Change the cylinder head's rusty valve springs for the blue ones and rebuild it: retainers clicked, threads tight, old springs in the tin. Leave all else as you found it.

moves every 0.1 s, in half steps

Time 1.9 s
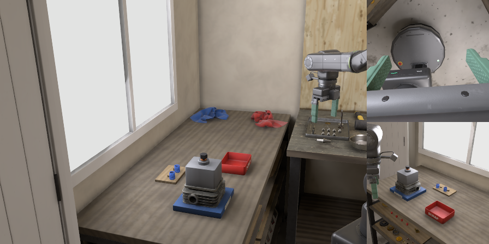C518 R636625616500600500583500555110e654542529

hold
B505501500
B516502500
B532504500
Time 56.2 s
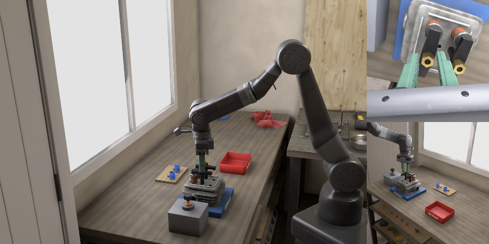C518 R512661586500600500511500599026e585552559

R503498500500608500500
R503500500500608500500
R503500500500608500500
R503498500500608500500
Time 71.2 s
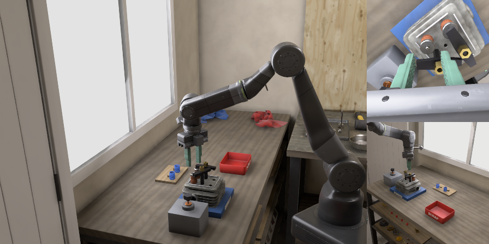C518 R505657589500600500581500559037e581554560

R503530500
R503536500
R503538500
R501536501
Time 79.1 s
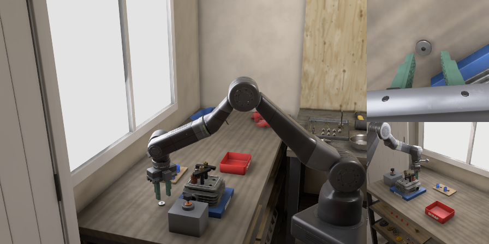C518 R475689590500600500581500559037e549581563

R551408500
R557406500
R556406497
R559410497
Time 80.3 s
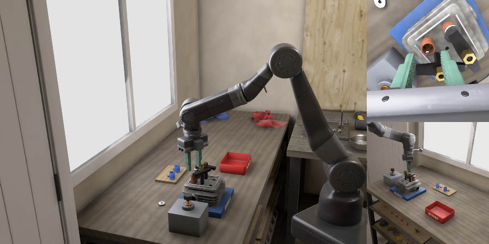C518 R504662589500600500581500559037e579556560

R503542500
R503536500
R503526500
R503514500
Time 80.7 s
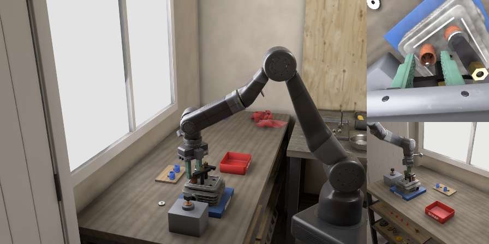C518 R505670589500600500581500559037e575558561

hold
hold
R503498500500500500463
hold
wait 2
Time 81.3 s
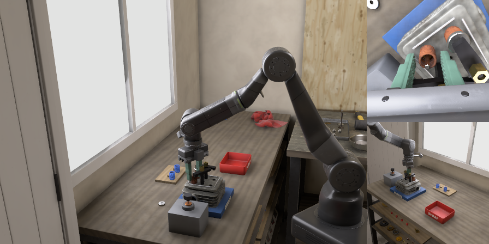C518 R505671589500600500581500559027e574558561

hold
hold
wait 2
R501486501
R501470501
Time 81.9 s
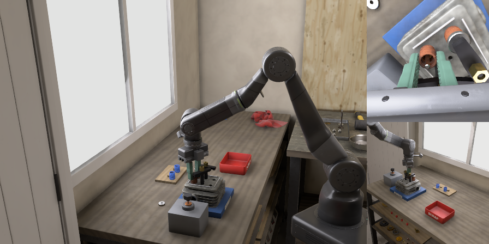C518 R505670589500600500581500559025e575558561

R503454500
R503440500
R503422500
R507412507
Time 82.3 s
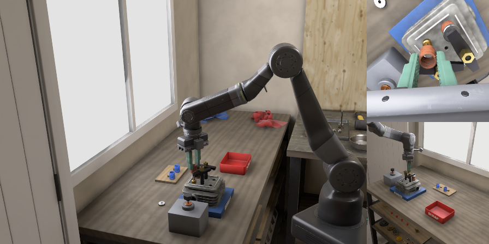C518 R505658589500600500581500559025e581555560

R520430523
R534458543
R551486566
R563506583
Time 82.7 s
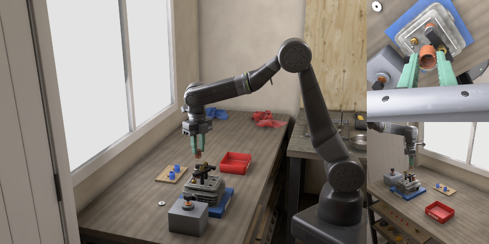C518 R511648598500600500581500559025e588551563

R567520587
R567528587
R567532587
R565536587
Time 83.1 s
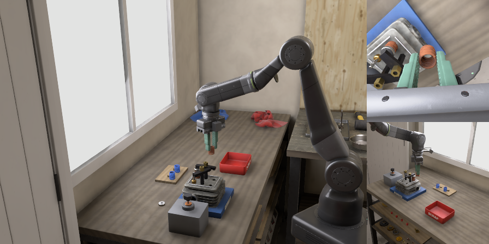C518 R525653618500600500581500559025e592551570

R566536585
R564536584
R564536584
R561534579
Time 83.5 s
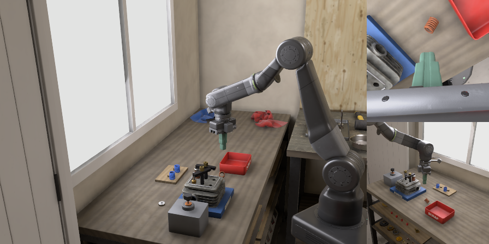C518 R539662636500600500580500559000e592553579

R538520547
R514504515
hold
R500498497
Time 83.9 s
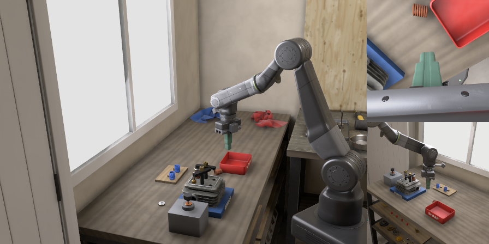C518 R544664643500600500581500559000e592554583

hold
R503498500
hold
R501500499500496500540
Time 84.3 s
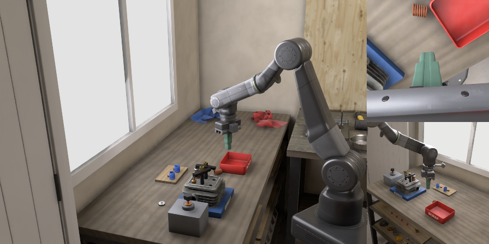C518 R544664643500600500581500559000e592554583

R499504501500488500500
R493512505500474500500
R488524511500452500500
R484534515500432500500
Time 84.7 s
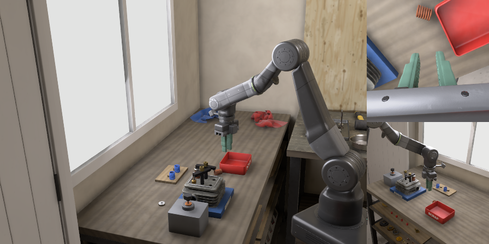C518 R542667644500600500566500575034e590556585

R481540518499418501500
R479544521499408501500
R477546523501406501500
R478544518501412501500
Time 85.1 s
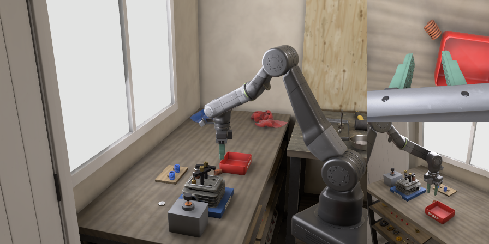C518 R537677649500600500507500600040e583562591

R481536515501424501500
R487528512500440500500
R492520509500462500500
R497512503501482501500
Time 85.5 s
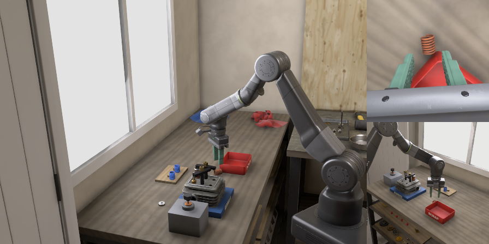C518 R534684652500600500463500593040e578566595

R500504500501494501500
R501498499500498500500
hold
hold
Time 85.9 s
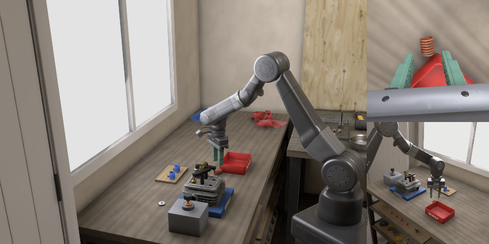C518 R534685652500600500460500592040e578567595

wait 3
R501498499
hold
hold
R500510497
R500522497500502500500
R500532497500504500500
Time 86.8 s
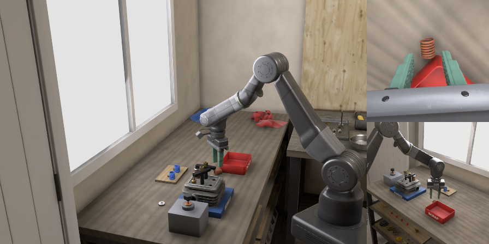C518 R533687652500600500460500592040e576568596

R500538497
R501538499
R500532500
R501526499
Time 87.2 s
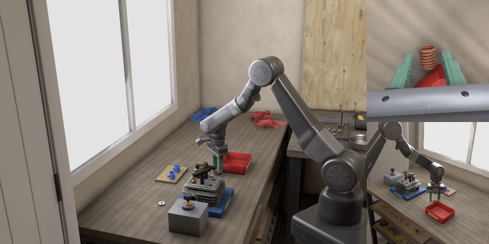C518 R533695651500600500461500592040e573572599

R501520499
R503512500
hold
hold
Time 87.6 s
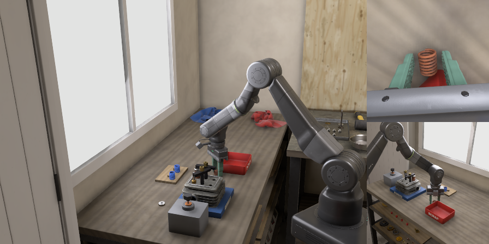C518 R533698651500600500461500592040e572573600

R501498499500500500460
hold
hold
hold
hold
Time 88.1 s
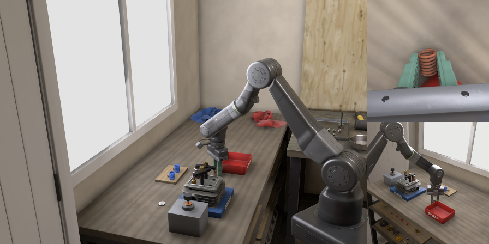C518 R533698651500600500461500592024e572573600

hold
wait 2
R501486499
R501472499
R503456500
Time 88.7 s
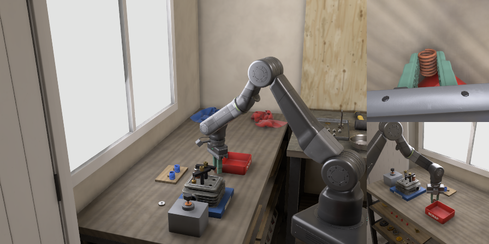C518 R533696651500600500461500592024e573572599

R503444500
R507430504
R516426509
R541444523
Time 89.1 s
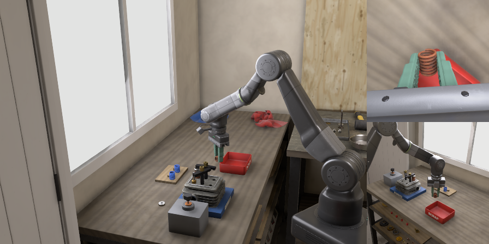C518 R535680653500600500461500592024e579565595

R563468537
R575486548
R574494547
R557496535
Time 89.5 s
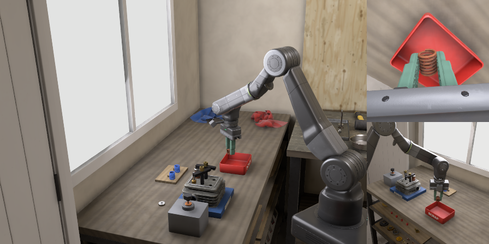C518 R549678662500600499461500592024e587563598

R535496521
R517498507
hold
hold
hold
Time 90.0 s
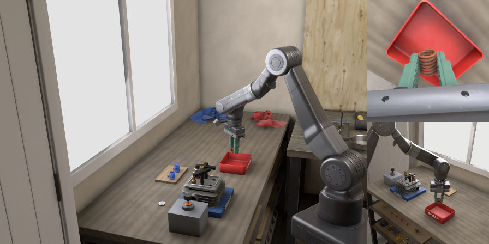C518 R554677664500600500461500592024e589563600

R500512500
R500528500
R501552499
R501570499
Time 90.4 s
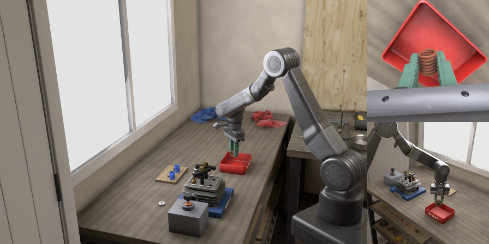C518 R553684665500600500461500592024e587565602

R501568499
R501552499
R501534499
R501522499501500501513
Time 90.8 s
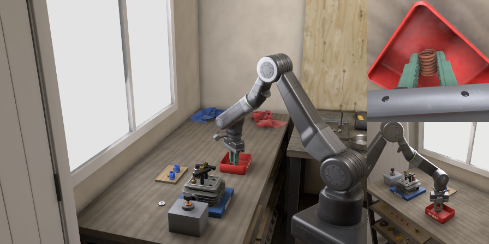C518 R553696665500600500461500592024e583571607

R501510499
R501502499
hold
hold
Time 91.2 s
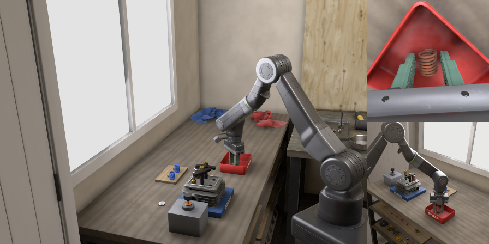C518 R553697665500600500461500592036e582571608

hold
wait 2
R501486499500500500503
R501470499
R500446497
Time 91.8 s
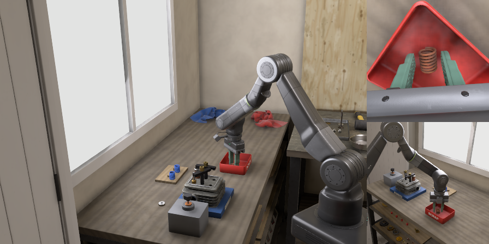C518 R553696665500600500461500592037e583570606

R496432496
R478436491
R458452484
R432476474
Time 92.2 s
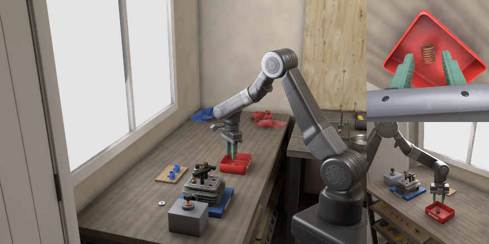C518 R549682663500600500461500592040e585565600

R412492470
R403500465
R402500463
R402500463
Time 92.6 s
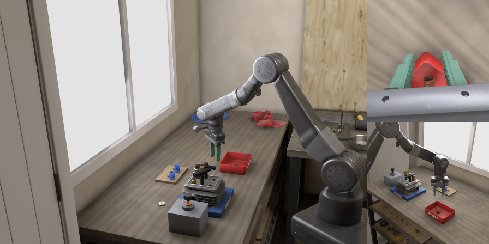C518 R528681656500600500461500592040e576569597

R402500463
R402500463
R402500463
R403500465
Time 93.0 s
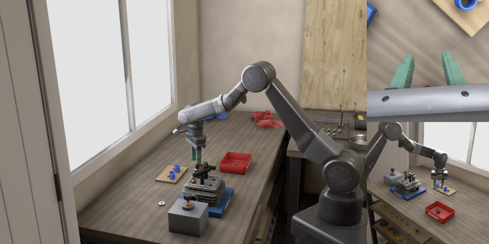C518 R506681648500600500461500592040e564576593

R405500466
R410500468
R422500471
R444498479
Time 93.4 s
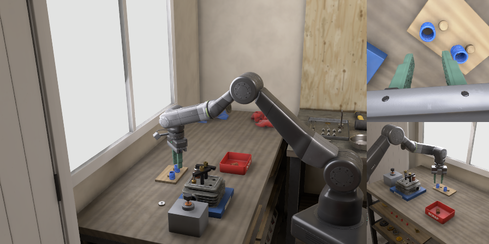C518 R486682641500600500461500592040e554585590

R468498488
R488498495
hold
hold
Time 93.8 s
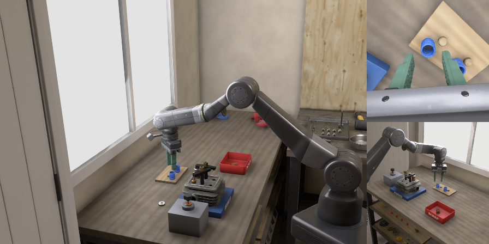C518 R482682639500600500461500592040e551587589

R503508500
R501518501
R501528501
R503534500
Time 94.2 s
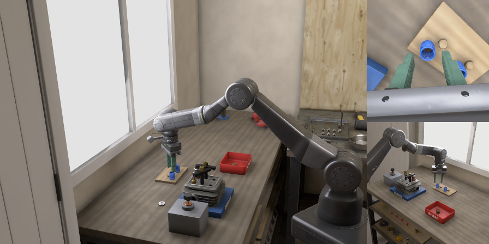C518 R481686640500600500461500592040e550589590

R503530500
R503520500
R503510500
hold
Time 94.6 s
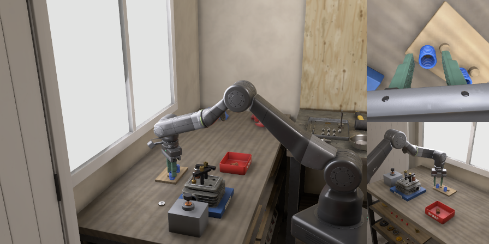C518 R482691640500600500461500592040e549591590

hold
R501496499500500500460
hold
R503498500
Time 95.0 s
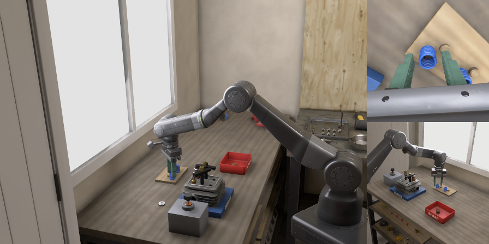C518 R481691640500600500461500592035e549591590

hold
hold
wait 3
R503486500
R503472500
